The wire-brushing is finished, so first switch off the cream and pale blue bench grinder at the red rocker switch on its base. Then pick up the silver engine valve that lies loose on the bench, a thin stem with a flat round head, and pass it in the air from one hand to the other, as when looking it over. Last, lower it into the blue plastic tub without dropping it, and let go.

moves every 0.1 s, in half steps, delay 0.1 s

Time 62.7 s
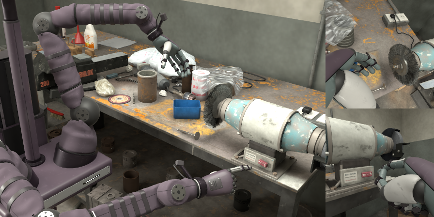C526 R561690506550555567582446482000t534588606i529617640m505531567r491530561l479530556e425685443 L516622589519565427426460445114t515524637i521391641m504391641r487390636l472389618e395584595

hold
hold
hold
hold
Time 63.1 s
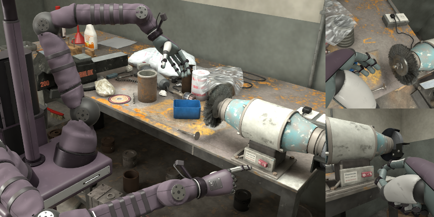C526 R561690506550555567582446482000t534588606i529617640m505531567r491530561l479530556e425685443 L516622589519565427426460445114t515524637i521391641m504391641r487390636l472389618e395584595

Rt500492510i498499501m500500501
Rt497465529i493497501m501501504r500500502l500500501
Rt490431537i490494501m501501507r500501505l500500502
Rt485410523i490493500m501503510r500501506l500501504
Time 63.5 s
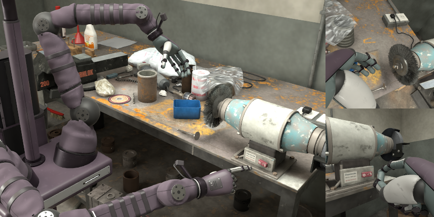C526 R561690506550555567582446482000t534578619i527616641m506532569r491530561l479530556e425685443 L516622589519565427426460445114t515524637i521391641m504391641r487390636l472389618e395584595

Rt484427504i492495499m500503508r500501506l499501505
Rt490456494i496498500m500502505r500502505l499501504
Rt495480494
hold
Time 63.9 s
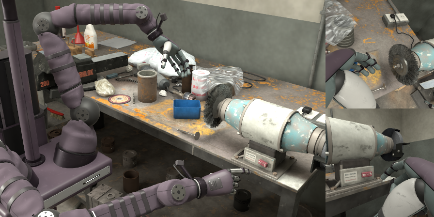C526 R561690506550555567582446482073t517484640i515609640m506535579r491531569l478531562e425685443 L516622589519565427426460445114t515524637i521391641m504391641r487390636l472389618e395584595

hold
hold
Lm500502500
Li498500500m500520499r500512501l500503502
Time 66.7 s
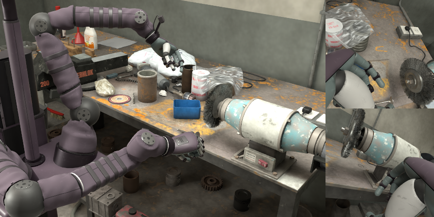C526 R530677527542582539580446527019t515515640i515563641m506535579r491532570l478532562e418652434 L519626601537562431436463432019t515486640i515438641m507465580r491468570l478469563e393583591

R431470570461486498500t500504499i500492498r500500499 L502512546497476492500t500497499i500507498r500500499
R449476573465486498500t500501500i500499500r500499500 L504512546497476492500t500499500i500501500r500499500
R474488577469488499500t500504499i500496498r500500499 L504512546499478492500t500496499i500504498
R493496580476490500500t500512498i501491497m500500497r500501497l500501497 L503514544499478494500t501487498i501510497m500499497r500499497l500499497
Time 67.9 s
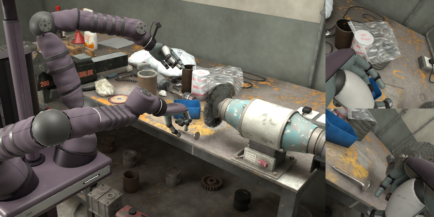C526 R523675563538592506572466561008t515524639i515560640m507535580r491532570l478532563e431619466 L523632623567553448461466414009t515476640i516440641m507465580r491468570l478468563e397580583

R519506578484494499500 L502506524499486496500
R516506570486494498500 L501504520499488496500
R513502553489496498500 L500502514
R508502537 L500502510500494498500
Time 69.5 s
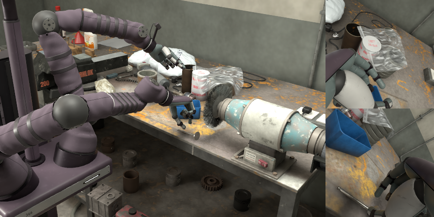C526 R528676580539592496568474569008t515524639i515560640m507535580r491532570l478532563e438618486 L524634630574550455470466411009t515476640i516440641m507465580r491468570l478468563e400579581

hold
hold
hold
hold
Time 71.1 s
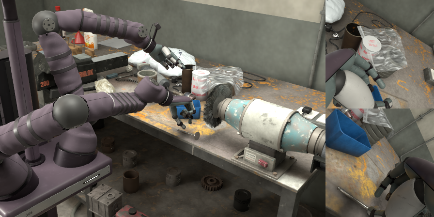C526 R529676580539592496568474569008t515524639i515560640m507535580r491532570l478532563e438618486 L524634630574550455470466411009t515476640i516440641m507465580r491468570l478468563e399579580

hold
hold
hold
hold
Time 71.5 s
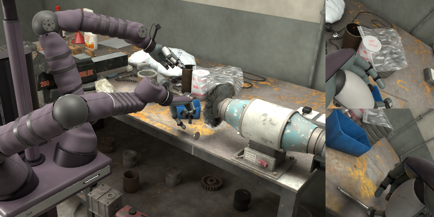C526 R529676580539592496568474569008t515524639i515560640m507535580r491532570l478532563e438618486 L524634630574550455470466411009t515476640i516440641m507465580r491468570l478468563e399579580

hold
hold
hold
hold
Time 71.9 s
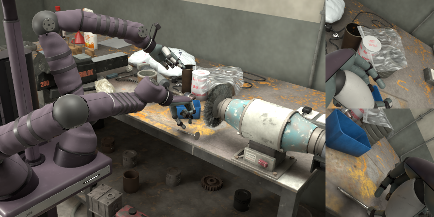C526 R529676580539592496568474569008t515524639i515560640m507535580r491532570l478532563e438618486 L524634630574550455470466411009t515476640i516440641m507465580r491468570l478468563e399579580

hold
hold
hold
hold
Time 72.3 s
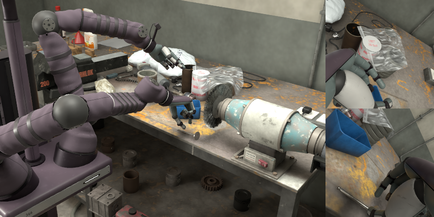C526 R529676580539592496568474569008t515524639i515560640m507535580r491532570l478532563e438618486 L524634630574550455470466411009t515476640i516440641m507465580r491468570l478468563e399579580

hold
hold
hold
hold
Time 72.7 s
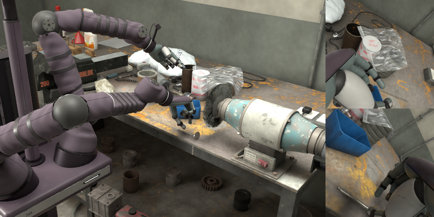C526 R529676580539592496568474569008t515524639i515560640m507535580r491532570l478532563e438618486 L524634630574550455470466411009t515476640i516440641m507465580r491468570l478468563e399579580

hold
hold
hold
hold
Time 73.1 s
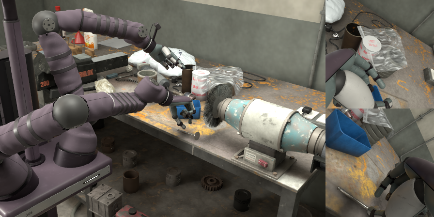C526 R529676580539592496568474569008t515524639i515560640m507535580r491532570l478532563e438618486 L524634630574550455470466411009t515476640i516440641m507465580r491468570l478468563e399579580

hold
hold
hold
hold
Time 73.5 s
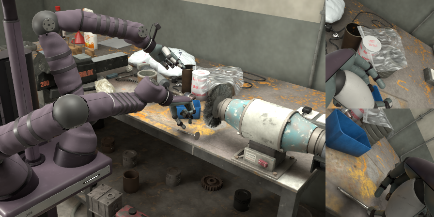C526 R529676580539592496568474569008t515524639i515560640m507535580r491532570l478532563e438618486 L524634630574550455470466411009t515476640i516440641m507465580r491468570l478468563e399579580

hold
hold
hold
hold
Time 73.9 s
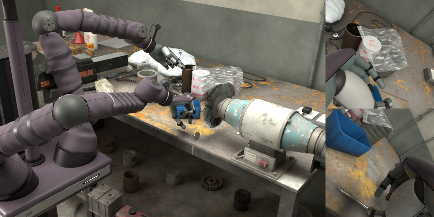C526 R529676580539592496568474569008t515524639i515560640m507535580r491532570l478532563e438618486 L524634630574550455470466411009t515476640i516440641m507465580r491468570l478468563e399579580

hold
hold
hold
hold
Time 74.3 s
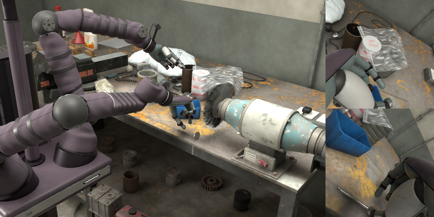C526 R529676580539592496568474569008t515524639i515560640m507535580r491532570l478532563e438618486 L524634630574550455470466411009t515476640i516440641m507465580r491468570l478468563e399579580

hold
hold
hold
hold
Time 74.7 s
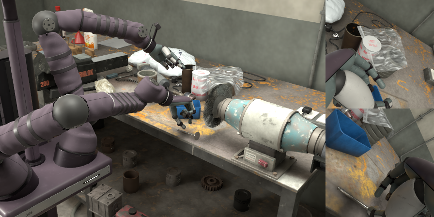C526 R529676580539592496568474569008t515524639i515560640m507535580r491532570l478532563e438618486 L524634630574550455470466411009t515476640i516440641m507465580r491468570l478468563e399579580

hold
hold
hold
hold
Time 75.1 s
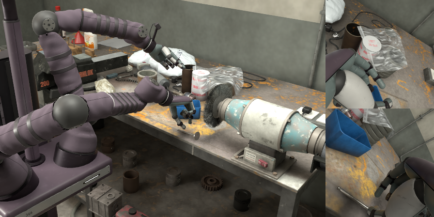C526 R529676580539592496568474569008t515524639i515560640m507535580r491532570l478532563e438618486 L524634630574550455470466411009t515476640i516440641m507465580r491468570l478468563e399579580

hold
hold
hold
hold
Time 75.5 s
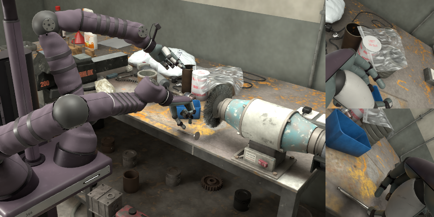C526 R529676580539592496568474569008t515524639i515560640m507535580r491532570l478532563e438618486 L524634630574550455470466411009t515476640i516440641m507465580r491468570l478468563e399579580

hold
hold
hold
hold
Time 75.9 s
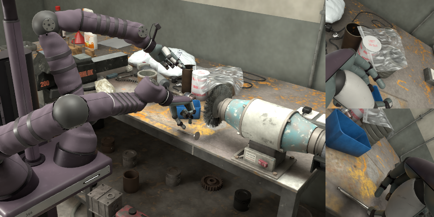C526 R529676580539592496568474569008t515524639i515560640m507535580r491532570l478532563e438618486 L524634630574550455470466411009t515476640i516440641m507465580r491468570l478468563e399579580

hold
hold
hold
hold
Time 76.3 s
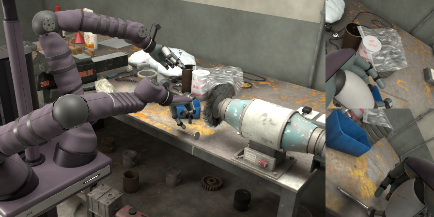C526 R529676580539592496568474569008t515524639i515560640m507535580r491532570l478532563e438618486 L524634630574550455470466411009t515476640i516440641m507465580r491468570l478468563e399579580

hold
hold
hold
R502504500
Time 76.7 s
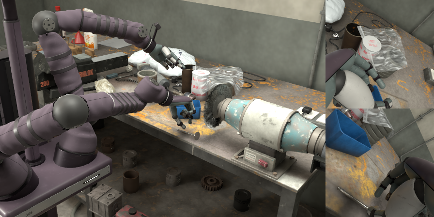C526 R529676580539592496568474569008t515524639i515560640m507535580r491532570l478532563e438618486 L524634630574550455470466411009t515476640i516440641m507465580r491468570l478468563e399579580

R504510499
R510520498500502500500
R512530500
R516536499
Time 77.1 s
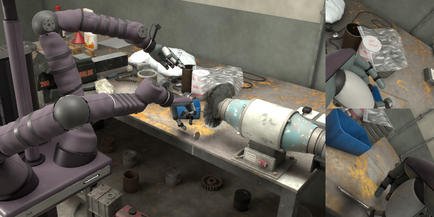C526 R529678580539592496568474569008t515524639i515560640m507535580r491532570l478532563e439619487 L524634630574550455470466411009t515476640i516440641m507465580r491468570l478468563e399579580

R516536499
R514532498
R510526498
R506518497
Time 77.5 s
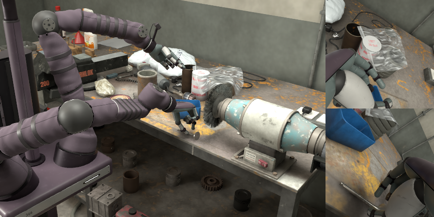C526 R532684580539592495568474568008t515524639i515560640m507535580r491532570l478532563e441623488 L524634630574550455470466411009t515476640i516440641m507465580r491468570l478468563e399579580

hold
R500504498
hold
hold
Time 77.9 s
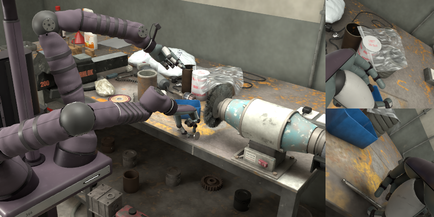C526 R533686580539592495568474568008t515524639i515560640m507535580r491532570l478532563e442625488 L524634630574550455470466411009t515476640i516440641m507465580r491468570l478468563e399579580

hold
R498498500
hold
hold
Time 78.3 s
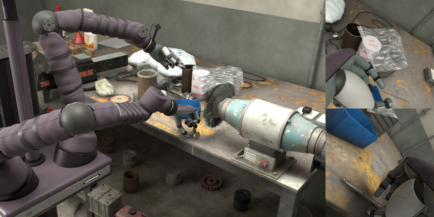C526 R533686580539592495568474568008t515524639i515560640m507535580r491532570l478532563e442625488 L524634630574550455470466411009t515476640i516440641m507465580r491468570l478468563e399579580

hold
hold
hold
hold
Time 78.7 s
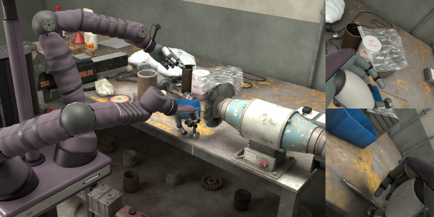C526 R533686580539592495568474568008t515524639i515560640m507535580r491532570l478532563e442625488 L524634630574550455470466411009t515476640i516440641m507465580r491468570l478468563e399579580

hold
hold
hold
hold
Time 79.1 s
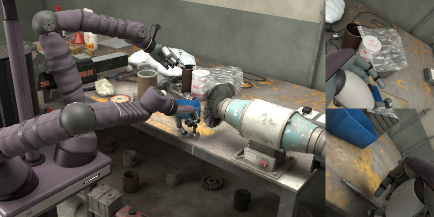C526 R533686580539592495568474568008t515524639i515560640m507535580r491532570l478532563e442625488 L524634630574550455470466411009t515476640i516440641m507465580r491468570l478468563e399579580

hold
hold
R498500498t500505500i500496500
R496502499
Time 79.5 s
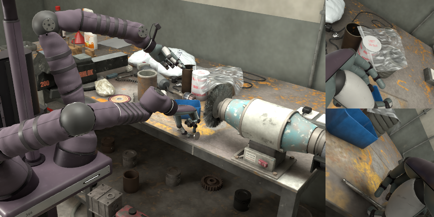C526 R533686580539592495568474568008t515524639i515560640m507535580r491532570l478532563e442625488 L524634630574550455470466411009t515476640i516440641m507465580r491468570l478468563e399579580

Ri500495500
Rt500504500i500495500
Ri500495500
Rt500503500i500495500
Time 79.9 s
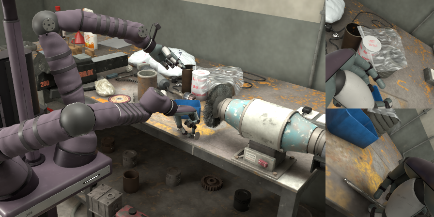C526 R533687580539592495568474568000t515529639i515555641m507535580r491532570l478532563e442625487 L524634630574550455470466411009t515476640i516440641m507465580r491468570l478468563e399579580

Rt500503500i500495500
Rt500504500i500495500
Rt500502499i500497498m500500499
Rt500503499i501496497m500500496r500501497l500500497
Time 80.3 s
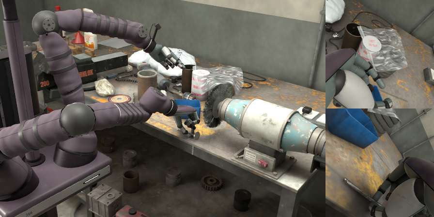C526 R533687580539592495568474568000t515532640i515551642m507535580r491532570l478532563e442625487 L524634630574550455470466411009t515476640i516440641m507465580r491468570l478468563e399579580

Rt500506498i501494497r500500496
Rm500500496r500500496l500500497
Rt500506499i500495499m500500496r500501496l500501497
hold
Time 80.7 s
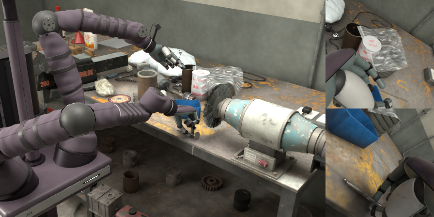C526 R533687580539592495568474568000t515532639i515550640m507535576r491532566l478532560e442625487 L524634630574550455470466411009t515476640i516440641m507465580r491468570l478468563e399579580

Rm500501497r500501498l500501498
hold
hold
hold
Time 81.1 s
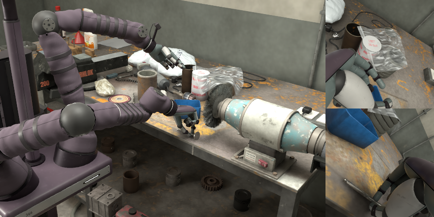C526 R533687580539592495568474568000t515532640i515550641m507536572r491534563l478533557e442625487 L524634630574550455470466411009t515476640i516440641m507465580r491468570l478468563e399579580

hold
R500498498
hold
hold
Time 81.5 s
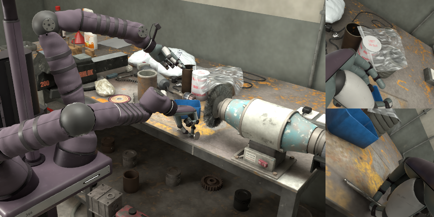C526 R533687580539592495568474568000t515532640i515550641m507536572r491534563l478533557e442625487 L524634630574550455470466411009t515476640i516440641m507465580r491468570l478468563e399579580

R498500498
hold
hold
hold
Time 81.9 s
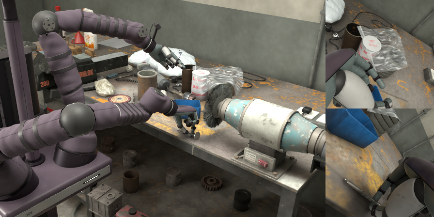C526 R533687580539592495568474568000t515533640i515550641m507536572r491534563l478533557e442625487 L524634630574550455470466411009t515476640i516440641m507465580r491468570l478468563e399579580

hold
hold
hold
hold
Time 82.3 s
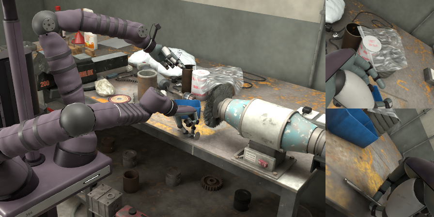C526 R533687579539592495568474568000t515533640i515550641m507536572r491534563l478533557e442625487 L524634630574550455470466411009t515476640i516440641m507465580r491468570l478468563e399579580

hold
hold
hold
hold
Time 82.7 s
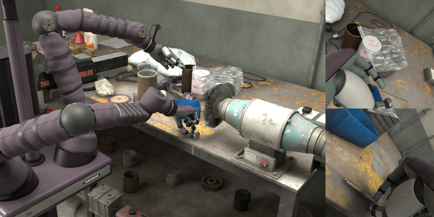C526 R533687579539592495568474568000t515533640i515550641m507536572r491534563l478533557e442625487 L524634630574550455470466411009t515476640i516440641m507465580r491468570l478468563e399579580

hold
hold
hold
hold
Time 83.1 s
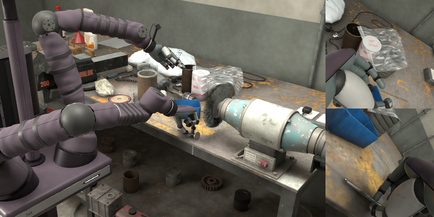C526 R533687579539592495568474568000t515533640i515550641m507536572r491534563l478533557e442625487 L524634630574550455470466411009t515476640i516440641m507465580r491468570l478468563e399579580

hold
hold
hold
hold
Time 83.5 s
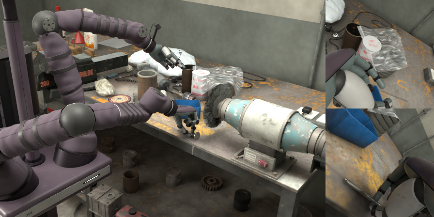C526 R533687579539592495568474568000t515533640i515550641m507536572r491534563l478533557e442625487 L524634630574550455470466411009t515476640i516440641m507465580r491468570l478468563e399579580

hold
hold
hold
hold
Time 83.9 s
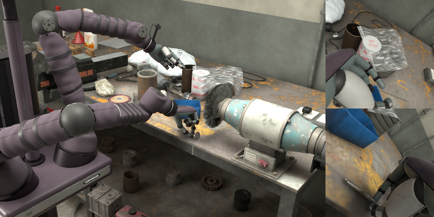C526 R533687579539592495568474568000t515533640i515550641m507536572r491534563l478533557e442625487 L524634630574550455470466411009t515476640i516440641m507465580r491468570l478468563e399579580

hold
hold
hold
hold
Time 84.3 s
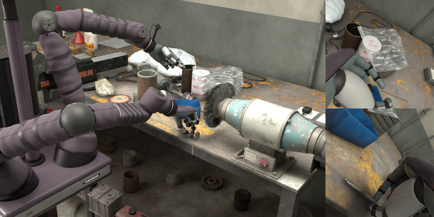C526 R533687579539592495568474568000t515533640i515550641m507536572r491534563l478533557e442625487 L524634630574550455470466411009t515476640i516440641m507465580r491468570l478468563e399579580

hold
hold
hold
hold
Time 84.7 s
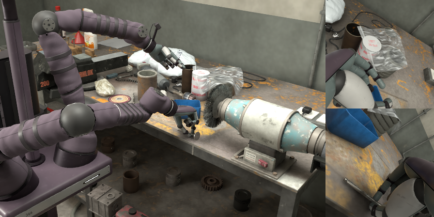C526 R533687579539592495568474568000t515533640i515550641m507536572r491534563l478533557e442625487 L524634630574550455470466411009t515476640i516440641m507465580r491468570l478468563e399579580

hold
R498494498t501506498i501493497m500500498r500501499l500501499 L498498498
R498488500r500501498l500501498 L500498498
R499476504502502500500m500500498 L501500496
